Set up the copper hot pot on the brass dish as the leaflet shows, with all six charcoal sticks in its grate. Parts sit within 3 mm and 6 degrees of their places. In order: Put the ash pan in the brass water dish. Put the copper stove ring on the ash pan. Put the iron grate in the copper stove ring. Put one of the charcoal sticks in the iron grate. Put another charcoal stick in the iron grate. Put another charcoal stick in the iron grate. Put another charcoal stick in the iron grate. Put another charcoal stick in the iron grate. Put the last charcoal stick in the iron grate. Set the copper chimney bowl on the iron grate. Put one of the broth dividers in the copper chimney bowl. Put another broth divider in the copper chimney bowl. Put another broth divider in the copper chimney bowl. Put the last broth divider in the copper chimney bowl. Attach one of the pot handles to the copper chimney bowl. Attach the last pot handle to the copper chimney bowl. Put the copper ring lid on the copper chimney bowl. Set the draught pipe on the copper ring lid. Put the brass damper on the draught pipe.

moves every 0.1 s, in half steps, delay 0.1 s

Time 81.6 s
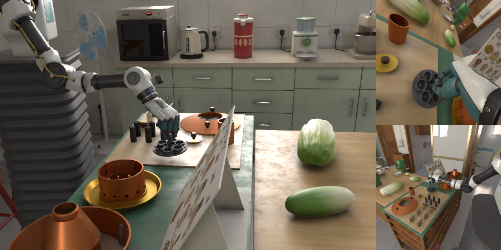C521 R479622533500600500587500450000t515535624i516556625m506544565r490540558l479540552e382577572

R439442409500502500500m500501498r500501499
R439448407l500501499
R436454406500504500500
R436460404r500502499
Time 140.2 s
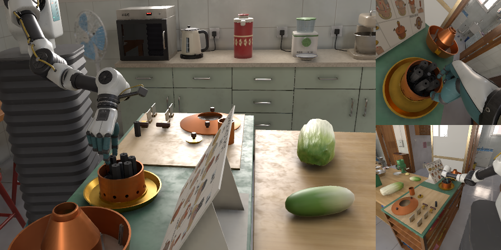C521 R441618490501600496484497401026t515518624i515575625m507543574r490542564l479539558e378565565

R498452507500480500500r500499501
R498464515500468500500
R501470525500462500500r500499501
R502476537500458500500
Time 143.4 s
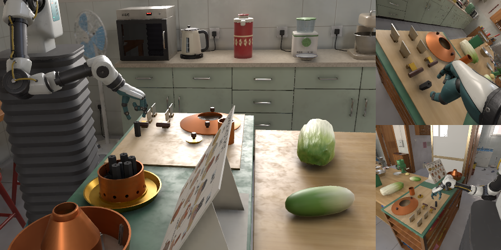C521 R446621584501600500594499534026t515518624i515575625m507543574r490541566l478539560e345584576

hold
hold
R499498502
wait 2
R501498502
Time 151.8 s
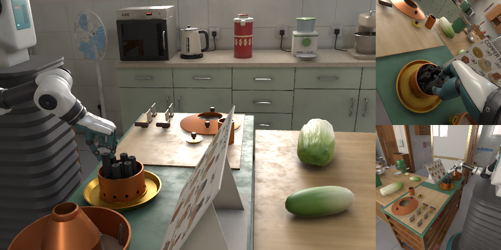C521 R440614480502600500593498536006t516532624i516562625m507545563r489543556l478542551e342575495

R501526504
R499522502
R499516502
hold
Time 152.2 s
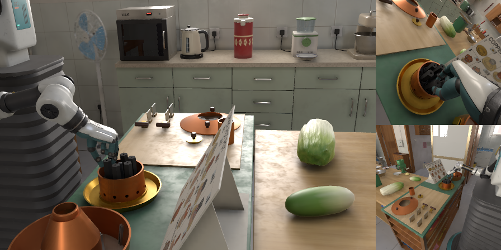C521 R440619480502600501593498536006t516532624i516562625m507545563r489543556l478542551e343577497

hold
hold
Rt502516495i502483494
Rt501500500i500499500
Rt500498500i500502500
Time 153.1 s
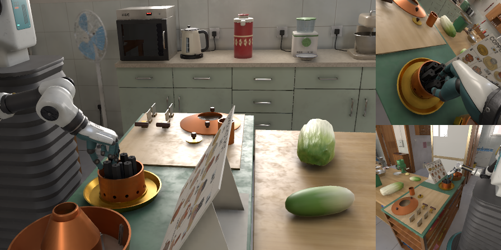C521 R440620480502600501593498536012t516528624i516567626m507545563r489543556l478542551e343577498

Rt499499500m500499506r500498506l501498505
R499490504t499499500m499500506r500499505l501498504
R499480504m499501504r500499503l501498504
R499468502m499501504r500500502l501499504
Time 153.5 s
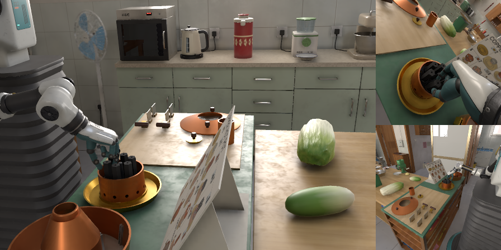C521 R440620480502600501593498536014t515527624i515567626m507544568r490541561l478540554e343577498

R498460501m500500502r500500502
R500464500m500500502r500500502l500501503
R501476502m500500502r500500502l500500502
Rr500500502
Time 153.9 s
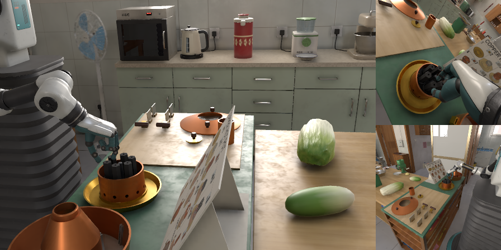C521 R440614480502600500593498536014t515526624i515567626m506544571r490541563l479539558e343575495

Rm500500502
Rr500500501
Ri500501500r500499501
Rt500496501i500506501m500499505
Rt499484502i501517502m499504523
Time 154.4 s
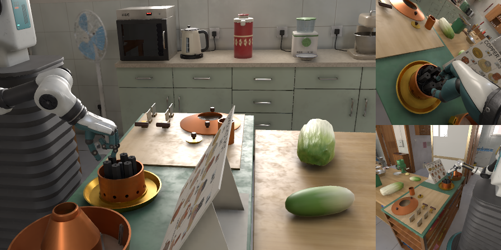C521 R440613480502600501593498536015t515526624i515568626m506544574r490540565l478539560e343575495

Rt500473501i504529501m498528544
Rt500469498i506527498m499552544
Rt501476497i506521497m501556527
Ri505510497m502532507
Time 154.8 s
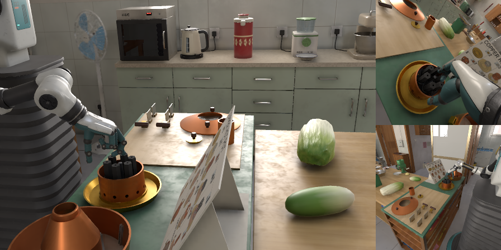C521 R440613480502600501593498536076t515497625i520597627m504580623r490540566l478539560e343575495

Rm502517500
hold
Rm500505500
R498496501t500505501i500493501m500493500
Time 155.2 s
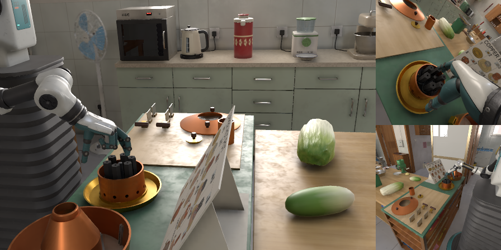C521 R440613480502600501593498536096t515488623i524605624m507606625r490540566l478539560e343575495

R498488484500506500500t500511501i500484501m500488500
R496478464502514499500t500515501i500485501m500488500
R497466437503524497500t499513500i500488500m500488500
R495458416505532495500t499512500i500488500m500488500
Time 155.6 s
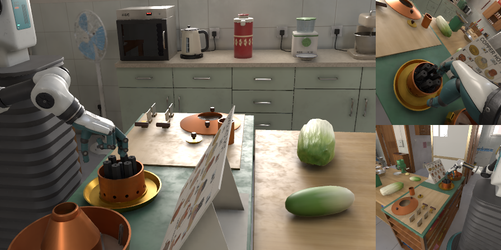C521 R440611476502600501595497530076t516501625i524590625m506594625r490540566l478539560e342574493

R493452400507536494500t500513500i500488500m500488500
R489452395507538494500t500513500i500488500m500488500
R488454391507538494500t500511500i500488500m500488500
R488458391507538494500t500509500i500495500m500488500
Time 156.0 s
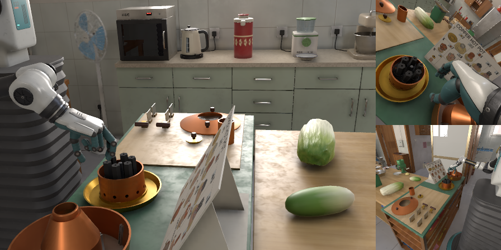C521 R439603457507600505600493507046t515516625i524575625m506578626r490540566l478539560e339565484

R487462387507538494500t500508500i500495500m500494500
R485470388507540494500t500503500m500496500
R482480385507540494500t500499500i500499500
R480488385504540493500t500504499i500497499m500496499l500500499
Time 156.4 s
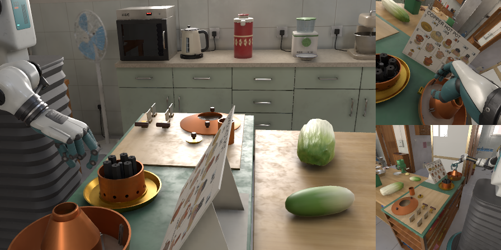C521 R437597435512599507598489481031t515524625i524569625m506570626r490540566l478539560e338556478

R478500392505538495500t500501500i500499500m500499500l501500500
R477512403505536495500t500505499i500498500m500498499
R479518427505530496500t500500501i500501500m500501500
R484518450501520498500
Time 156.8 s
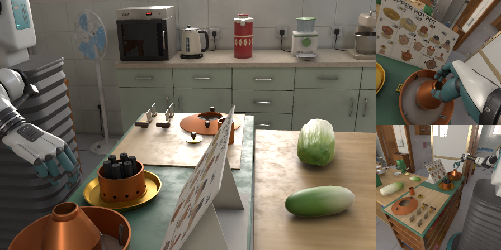C521 R433598415518598508590487458026t515526624i523568625m506567625r490540566l479539559e343553476

R489510476499512498500t500499500i500501500
hold
R497498503
hold
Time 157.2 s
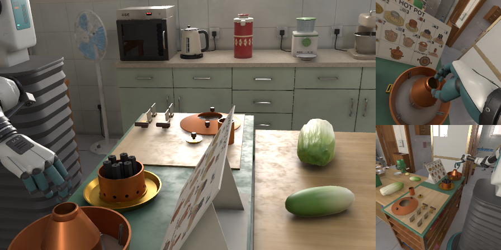C521 R431600409520598507586486451028t515526624i524569625m506568625r490540566l479539559e346553477

hold
R493514506
R488532510498498501500
R483546513
R483544513
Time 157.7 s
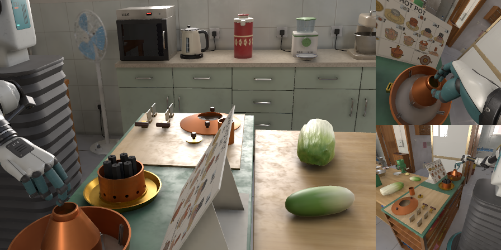C521 R430603410519598507586486451028t515526624i524569625m506568625r490540566l479539559e346554477

R484538511
R488532508
R492526508
R492522508
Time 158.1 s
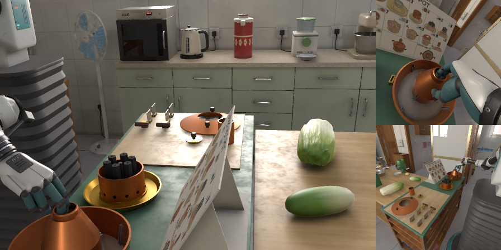C521 R428611411519598507587486452028t515526624i524569625m506569625r490540566l479539559e344556478

R495512505
hold
hold
hold
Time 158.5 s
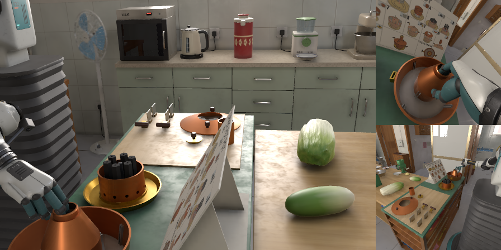C521 R427615412519598507587486452028t515526624i524569625m507568625r490540566l479539559e344557479

Rt500504500i500496500m500495500
R497496505
Rt500504500i500496500m500495500
Rt500504500i500496500m500495500
Ri500501500m500495500
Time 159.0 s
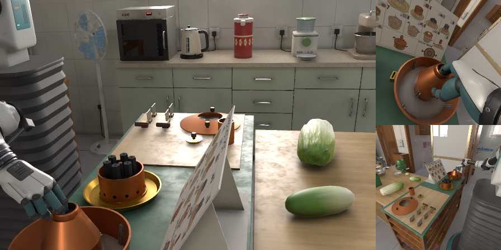C521 R427615412519598507587486452020t515529624i524565625m507564625r490540566l479539559e344558479

Rt500503500i500501500m500495500
Rt500503500m500495500
Rt500504500m500494500
Rm500500499
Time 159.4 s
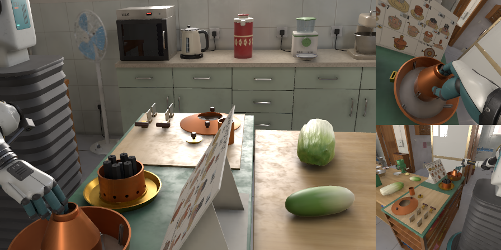C521 R427615412519598507587486452014t515533624i524566625m507559626r490540566l479539559e344557479

Rt500504500m499501499
R497494503t500504500
hold
Rt500504499i500497500m500496499
Rt501513495i499492498m500491497r500501498l500501498
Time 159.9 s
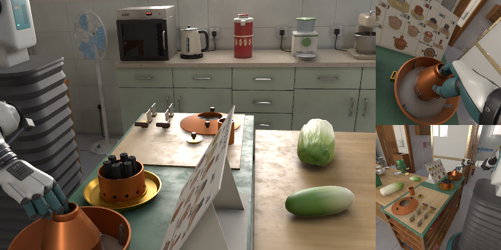C521 R427615412519598507587486452011t515537625i524566625m506560625r490540566l479539559e344557479

Rt502522490i498487496m499487494r500500497l500500497
Rt503523489m499488494
Rt503523490i499489497m499488495r500500497l501500497
R499490502t503522490m499488495r500500497
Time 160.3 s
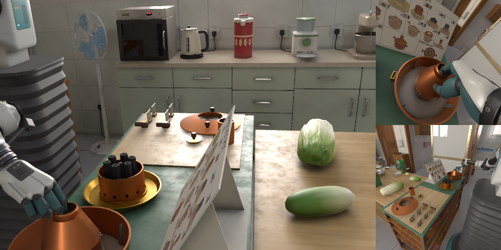C521 R427615412519598507587487452004t515540623i523562624m507557624r490540563l479539557e344557479

R499486502l501501498
R499482504r500501497l500500498
R497478505
R497472505r500501497l500500498
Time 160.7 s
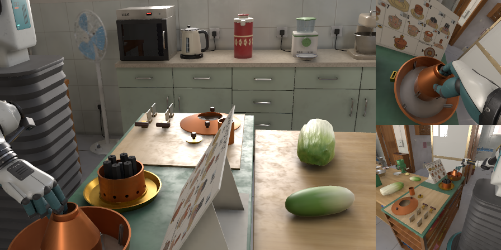C521 R427615412518598507587488452003t515540623i523562625m507556625r490541560l479540554e344557479

R502460508
R511448516
R519438530498500499500i499489496r500501498l500501499
R525428545
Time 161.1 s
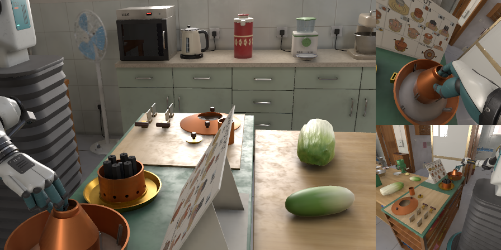C521 R428610413517598508587488452004t515541623i523563626m507557625r490541557l479540552e342557478

R529412558499500498500
R527414567499500498500
R525422574500500500500m499489494r499501499l500501499
R522434577500498500500
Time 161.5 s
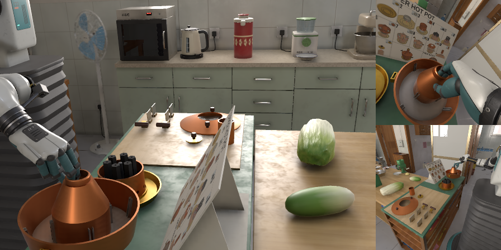C521 R433598423516598508587490451004t515541623i523563625m507556626r490542556l478541551e337556477

R523438581500498500500
R519442582
R518446586500500500500
R516448587
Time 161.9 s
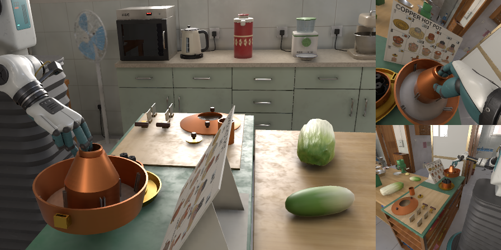C521 R437589438514599509587492451004t515541623i523563625m507556626r489543555l478542551e336556477

R517450589502500499500
R514454587
R513458590500498500500
R511460592500498500500
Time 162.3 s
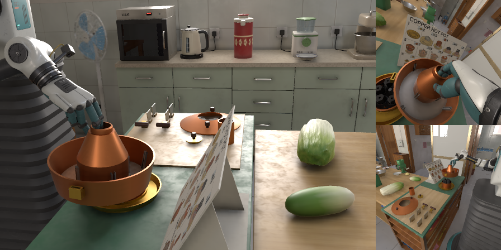C521 R440583454513599510587494451003t515541623i523563625m507556626r489543555l478542551e337560480

R511462592
R510466595500500500500
R508472595501500502500
R506478594
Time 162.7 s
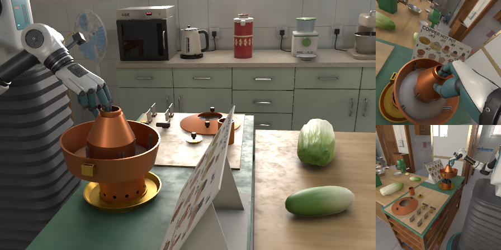C521 R443579471511599511587496451003t515541623i523563625m507556626r489543555l478542551e344568488

R501490585501500502500
R496502566501500502500
R493506541502500501500
R495500518m498488493
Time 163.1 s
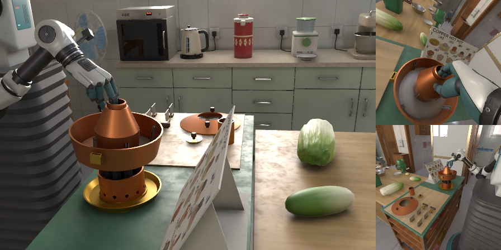C521 R443580485508599512587499451003t515542623i523563625m507557626r489543555l478542551e352578502

hold
hold
hold
R499484504497500497500
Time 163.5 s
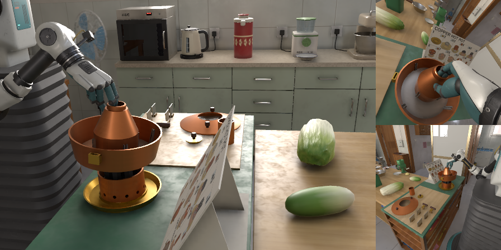C521 R442581486507599513587500451003t515542623i523563625m507556625r489543555l478542551e352579504

hold
R499486504499498496500
R498488501501496496500
R498490499505494495500
